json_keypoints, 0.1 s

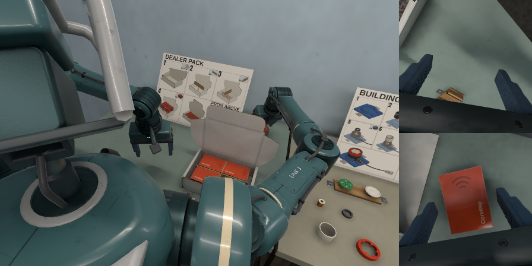R 672 -368 834, 41 11 -91, 26 -97 0, 85. L 347 4 908, 19 5 -98, -25 97 0, 90. Base. Camera -116 -191 1387, 77 9 -63, 15 -99 4
{"right": {"points": [622.8, -380.8, 942.9, 658.1, -317.1, 834.1, 685.1, -418.1, 834.0]}, "left": {"points": [323.4, -2.4, 1026.1, 332.9, 57.1, 908.6, 360.2, -49.3, 908.3]}, "base": [0.0, 0.0, 0.000]}

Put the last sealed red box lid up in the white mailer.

{"right": {"points": [622.8, -380.9, 942.9, 662.1, -332.1, 834.1, 681.1, -403.2, 834.0]}, "base": [0.0, 0.1, 0.000]}
